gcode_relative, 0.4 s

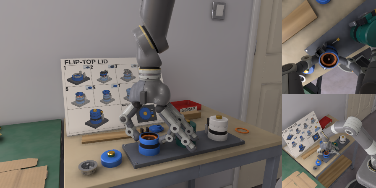R 531 32 49, -1 0 -100, -76 -65 1, 52, tips 0 -39 164, 30 123 158, 0 36 164, -30 122 159. Base. Camera 93 319 303, 84 -50 -22, -51 -86 0

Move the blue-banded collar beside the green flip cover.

G91 G1 X-0.1 Y-0.1 Z2.3 A0.0 B0.0 C0.0 S35.4
M100 (thumb) 0.0 15.8 -10.8
M100 (index) 0.0 -8.6 6.5
M100 (middle) 0.0 -18.5 -15.1
M100 (ring) 0.0 -11.1 8.5
